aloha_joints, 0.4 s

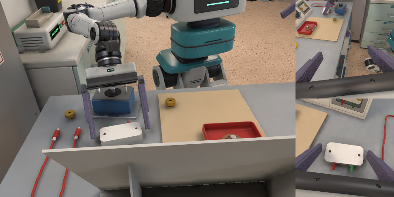R joints 59 84 -54 99 -107 58 24, 558 -518 31, 65 -8 -76, -12 -99 0, 128. L joints 74 48 -44 94 124 -87 141, 451 110 188, -9 -82 -56, -100 4 9, 128. Torso joints 238. Camera 1065 -589 449, -80 24 -55, 32 95 -6
[1.300, 0.839, -0.775, 1.633, 2.172, -1.518, 2.469, 1.00, 1.036, 1.472, -0.949, 1.723, -1.875, 1.004, 0.418, 1.00, 0.238]

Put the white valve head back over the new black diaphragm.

[1.300, 0.839, -0.775, 1.633, 2.172, -1.518, 2.468, 1.00, 1.017, 1.473, -0.960, 1.725, -1.886, 0.975, 0.428, 1.00, 0.238]
